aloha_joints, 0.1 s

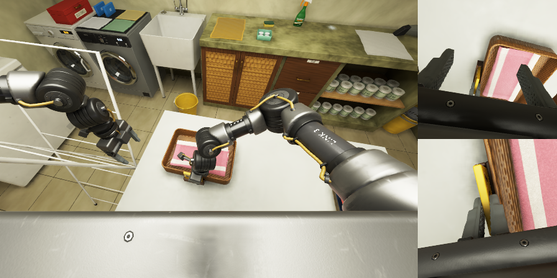R joints 71 -4 -117 97 -51 -27 -71, 354 69 92, 6 25 -97, 97 -24 0, 9. L joints 98 53 -115 127 -66 -3 59, 399 304 262, -3 -13 -99, 98 -21 0, 90. Torso joints 909. Base. Head 0 58. Camera 119 0 791, 53 0 -85, 0 -100 0
[1.715, 0.929, -2.001, 2.215, -1.146, -0.048, 1.032, 0.82, 1.243, -0.075, -2.048, 1.698, -0.897, -0.478, -1.239, 0.08, 0.909, 0.000, 0.000, 0.000, -0.001, 1.012]

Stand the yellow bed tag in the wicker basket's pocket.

[1.715, 0.929, -2.001, 2.215, -1.146, -0.048, 1.032, 0.82, 1.235, -0.075, -2.053, 1.687, -0.888, -0.478, -1.250, 0.07, 0.909, 0.000, 0.000, 0.000, -0.001, 1.012]
